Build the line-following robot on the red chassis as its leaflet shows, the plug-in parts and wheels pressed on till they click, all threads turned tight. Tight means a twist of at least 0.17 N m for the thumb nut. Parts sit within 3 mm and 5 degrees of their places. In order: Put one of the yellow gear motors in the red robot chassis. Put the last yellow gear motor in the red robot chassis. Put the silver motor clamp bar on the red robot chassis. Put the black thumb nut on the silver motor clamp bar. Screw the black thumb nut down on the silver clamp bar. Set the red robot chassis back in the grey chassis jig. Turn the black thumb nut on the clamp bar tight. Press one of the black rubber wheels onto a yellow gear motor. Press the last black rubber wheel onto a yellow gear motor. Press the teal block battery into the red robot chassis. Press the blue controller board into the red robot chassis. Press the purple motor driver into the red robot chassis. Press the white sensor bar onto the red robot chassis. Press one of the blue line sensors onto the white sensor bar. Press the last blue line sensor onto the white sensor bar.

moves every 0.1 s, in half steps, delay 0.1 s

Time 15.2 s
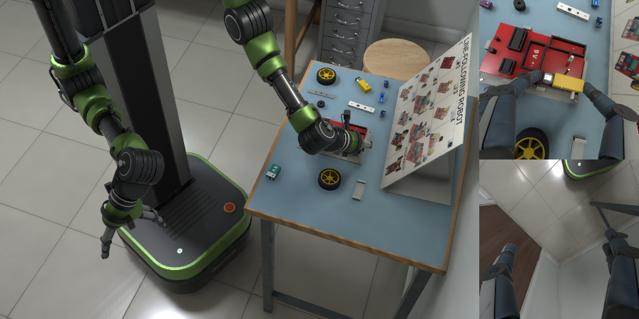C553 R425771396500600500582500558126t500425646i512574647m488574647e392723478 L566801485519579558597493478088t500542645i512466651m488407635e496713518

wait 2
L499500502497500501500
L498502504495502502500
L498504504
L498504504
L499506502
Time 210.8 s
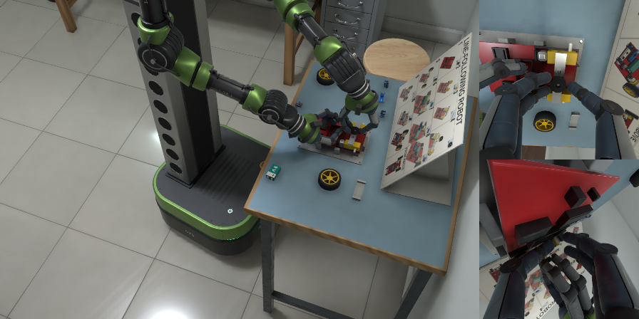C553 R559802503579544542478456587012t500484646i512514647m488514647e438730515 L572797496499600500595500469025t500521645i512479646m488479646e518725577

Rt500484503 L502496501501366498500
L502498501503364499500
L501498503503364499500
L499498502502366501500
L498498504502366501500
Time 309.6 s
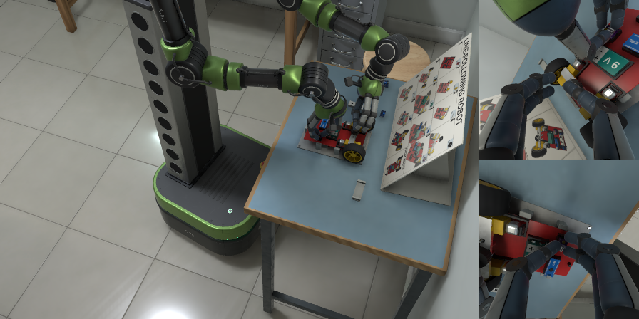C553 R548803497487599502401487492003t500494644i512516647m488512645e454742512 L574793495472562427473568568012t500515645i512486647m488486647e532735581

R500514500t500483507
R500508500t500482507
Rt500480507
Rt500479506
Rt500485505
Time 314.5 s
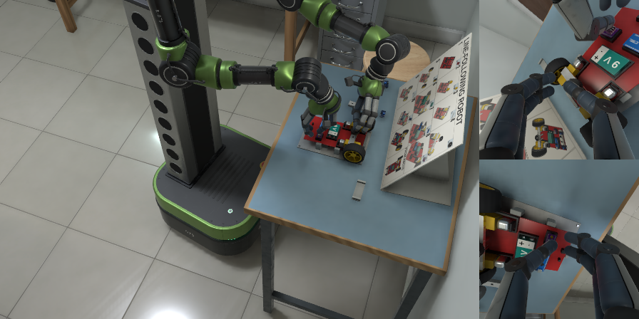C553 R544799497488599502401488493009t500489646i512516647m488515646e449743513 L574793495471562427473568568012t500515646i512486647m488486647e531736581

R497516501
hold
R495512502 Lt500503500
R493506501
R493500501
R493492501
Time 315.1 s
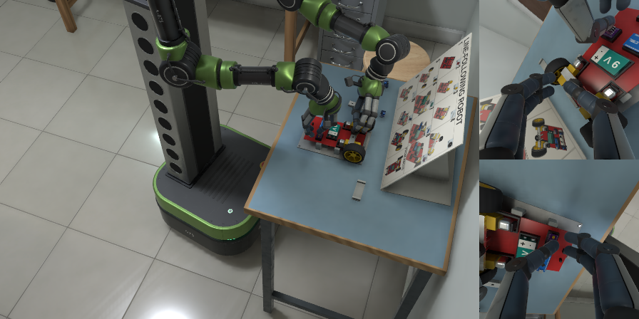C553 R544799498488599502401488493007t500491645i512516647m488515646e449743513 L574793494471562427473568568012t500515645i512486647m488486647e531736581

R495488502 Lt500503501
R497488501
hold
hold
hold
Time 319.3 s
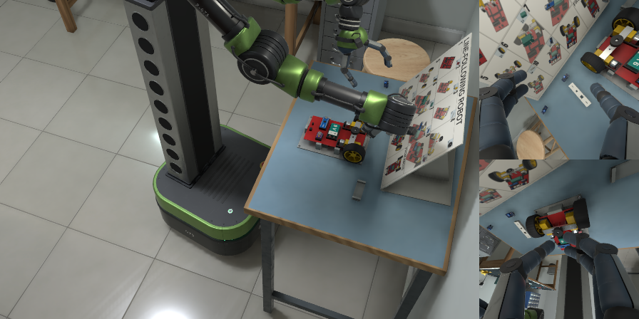C553 R580780485477590537437516424012t500485645i512514647m488515646e504715486 L585775532552575459415542469091t500555645i512447647m488447646e501743608

L511518539499432538500t500488493i500512493m500513490
L511520535500434540500t500487486i500513486m500513485
L509526530501434541500t500488487i500512487m500511489
L508530524502436544500t500489491i500510491m500510494
L504536513503438547500t500489496i500509496m500508498
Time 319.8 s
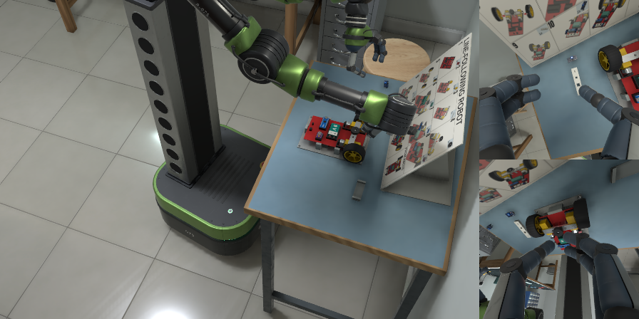C553 R580780485477590537438516423012t500485645i512514647m488515646e505714486 L588779541543589482431519430050t500535633i512468634m488469632e503743607

L501540498504440549500t500498498i500500499m500501499
L496542482505446547500t500497500i500503500m500503500
L493538470506456546500t500498500i500501500m500501500
L491532466505468539500t500495499i500504499m500504499
L491524466505478530500t500499500i500501500m500501500
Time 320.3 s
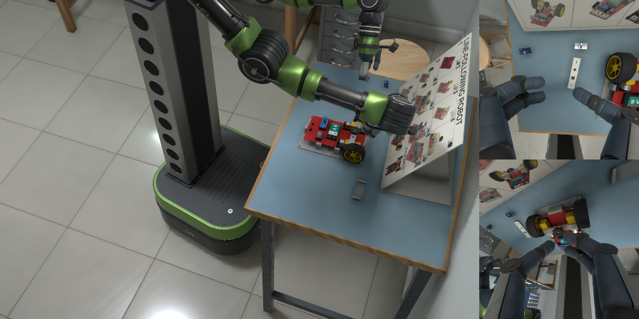C553 R580780485477590537438516423012t500485645i512514647m488515646e505715486 L587788541514599497462503408035t500526630i512474631m488475631e512743601

L490516475503486520500t500498499i500502499m500502499
L492508485t500500501i500501500m500500501
hold
hold
hold
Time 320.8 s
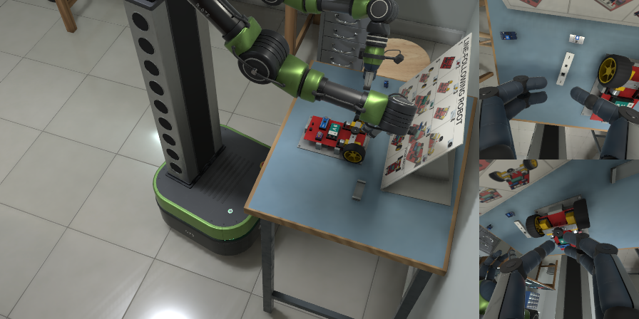C553 R580780485477590537438516423012t500485645i512514647m488515646e504715486 L586792536500600500472500404030t500524630i512476630m488477631e517742598

hold
hold
R496498500
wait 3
B499501499
B496509489
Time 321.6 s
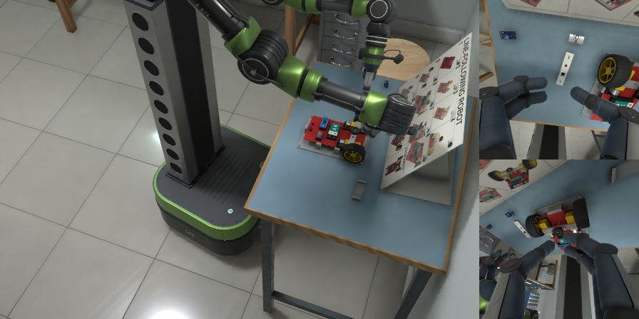C553 R580780485477590537438516424012t500485645i512514647m488515646e504715486 L586792536500600500472500404031t500524630i512476630m488477631e517742598

B490522471
L500498504500500500500 B485535455
R498494513 B482542448
B482541451
B486532461
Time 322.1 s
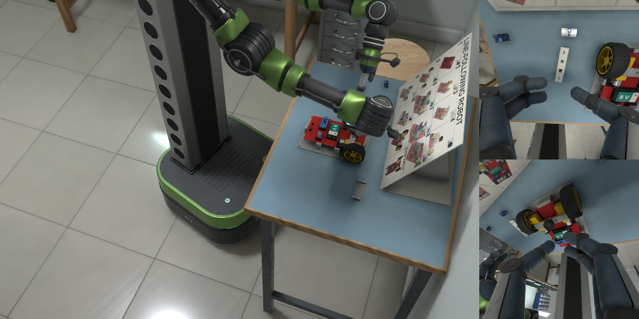C553 R570780485482590540428516433012t500485645i512514647m488515646e496715495 L583792535500600500459500409031t500524630i512476630m488477631e523742605

B493517479
hold
hold
hold
hold
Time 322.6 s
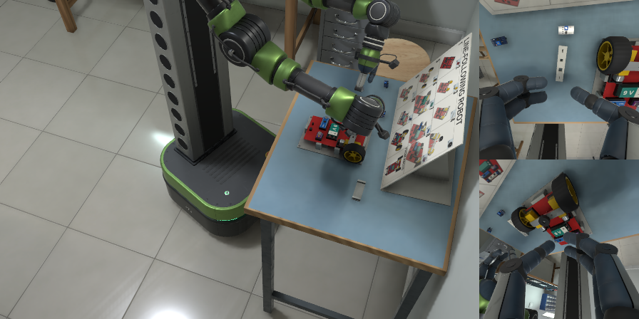C553 R566780485484590542424516437012t500485645i512514647m488515646e493714501 L582792534500600501454501411031t500524630i512476630m488477631e527742609

L498496513
hold
hold
hold
hold
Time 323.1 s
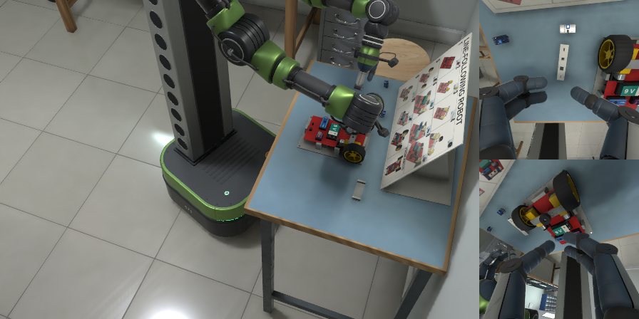C553 R567780487484590541424516437012t500485645i512514647m488515646e493715502 L582792535500600500454500411031t500524630i512476630m488477631e527742609

hold
hold
hold
R502506514 L499508502
R507518526 L498518499
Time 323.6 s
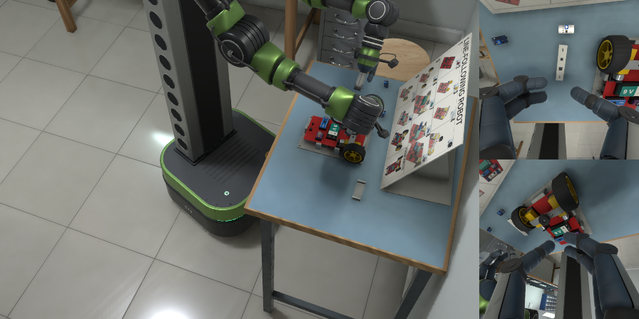C553 R566780486484590541424516437012t500485645i512514647m488515646e493715502 L582792535500600500454500411031t500524630i512476630m488477631e527742609

R509540534500502500500 L498534499
R509556534 L496544498
R505560525 L496556500
R503554515 L496560498498502499500
R499540506 L496564498
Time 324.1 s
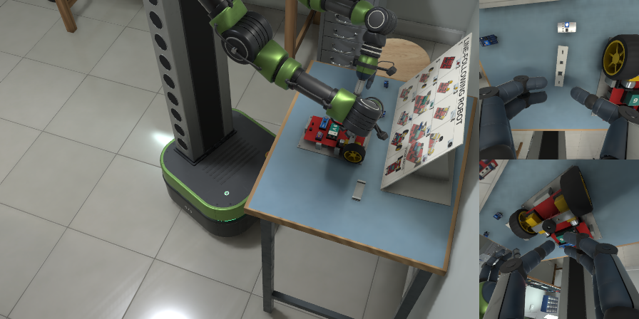C553 R568789492484590541424516437012t500485645i512514647m488515646e495714503 L582800534500600500454500411031t500524630i512476630m488477631e527742609

R498526504 L496564498
R497516501 L498558499
R497512501 L497550501
R496508503 L497536501
R496506503 L497526501
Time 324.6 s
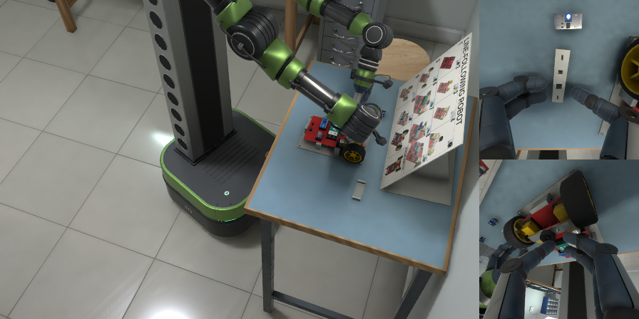C553 R569795492485590541424516438012t500485645i512514647m488515646e499709501 L582813534500600500453500412031t500524630i512476630m488477631e528742608

R495504502
L499506502
hold
L500500500
hold
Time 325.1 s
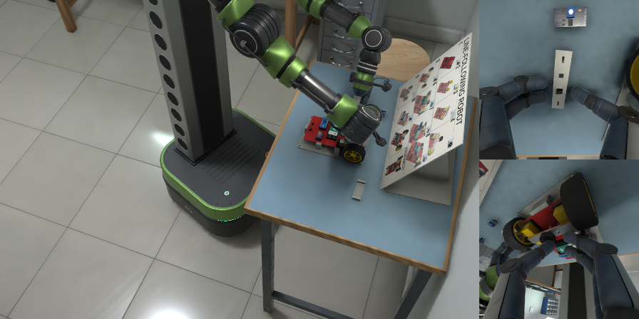C553 R569796492485590542424516438012t500485645i512514647m488515646e500706500 L582816534500600500453500412031t500524630i512476630m488477631e528742608

hold
Rt500500501
hold
L497500501
L497502501
Rt500499500
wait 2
Lt500495500i500504501m500506500
hold
Lt500495500i500505501m500506500
Lt500495500i500505500m500506500
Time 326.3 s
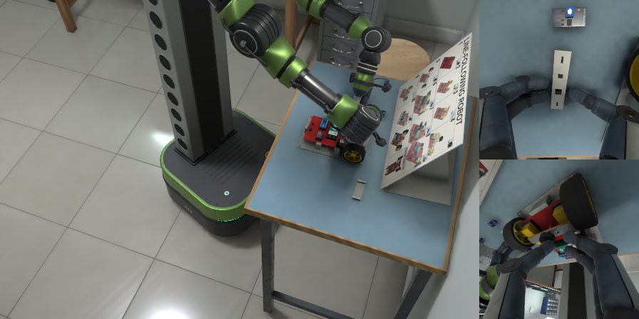C553 R569796492485590542424516438013t500485645i512514647m488515646e500706499 L582816534500600499453500412024t500521630i512479631m488481631e528742608

Lt500495500i500506500m500506500
Lt500495500i500506499m500506499
Lt500500499i500506499m500501499
Lt500498499i500501499m500502499
Lt500496497i500502498m500503498
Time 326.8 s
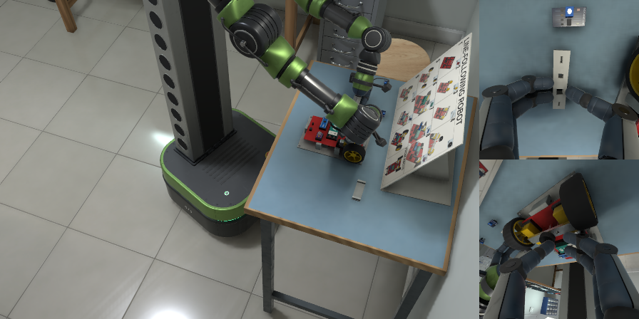C553 R569796492485590542424516438013t500485645i512514647m488515646e500706499 L582816534500600500453500412015t500517630i512485631m488486631e528742608

Rt500500501 L500500500t500494497i500502498m500504498
hold
hold
Lm500504498
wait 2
L499496502
Rt500499500 L499490502
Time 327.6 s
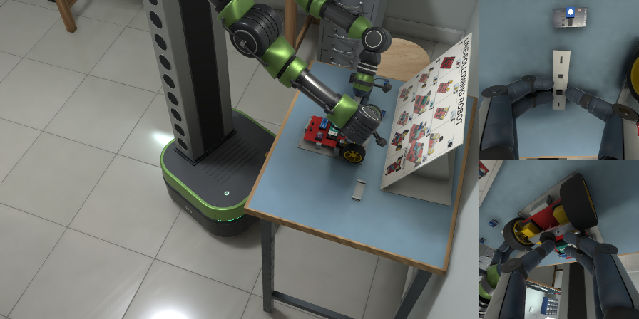C553 R569796492485590542424516438012t500485646i512514647m488515646e500706499 L582816534500600500453500412014t500516629i512485630m488486631e528742607

L499484502
L498480499
L498484499
hold
hold
